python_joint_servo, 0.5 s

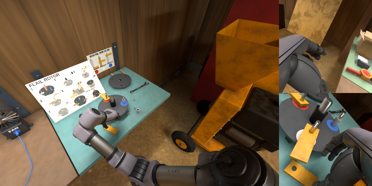R joints 33 -10 81 -46 -106 70, 557 -295 105, -1 3 -100, 15 -99 -3, 54, tips 15 13 125, 24 81 125, 5 81 125, -14 82 122, -35 81 109. L joints 46 6 103 -55 -106 98, 538 460 403, 71 41 -57, 50 -87 0, 96, tips 15 12 123, 26 -105 124, 5 -106 125, -16 -106 122, -40 -102 103. Torso joints 459. Base. Head -58 45. Camera 203 -69 735, 37 -60 -71, -85 -53 0
right.servo_j([0.568, -0.175, 1.417, -0.800, -1.843, 1.228])
right.gripper.move(0.054)
right.move_thumb(0.015, 0.013, 0.125)
right.move_index(0.024, 0.081, 0.125)
right.move_middle(0.005, 0.081, 0.125)
right.move_ring(-0.014, 0.082, 0.122)
right.move_little(-0.035, 0.081, 0.109)
left.servo_j([0.797, 0.104, 1.803, -0.966, -1.849, 1.719])
left.gripper.move(0.096)
left.move_thumb(0.015, 0.012, 0.123)
left.move_index(0.026, -0.105, 0.124)
left.move_middle(0.005, -0.106, 0.125)
left.move_ring(-0.016, -0.106, 0.122)
left.move_little(-0.040, -0.102, 0.103)
torso.move(0.459)
base.move(0.000, 0.000, 0.000)
head.move(-1.016, 0.784)

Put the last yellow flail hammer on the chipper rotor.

right.servo_j([0.501, -0.179, 1.299, -0.821, -1.748, 1.420])
right.move_index(0.023, 0.081, 0.125)
right.move_ring(-0.014, 0.081, 0.122)
right.move_little(-0.036, 0.081, 0.109)
left.servo_j([0.797, 0.105, 1.804, -0.965, -1.849, 1.719])
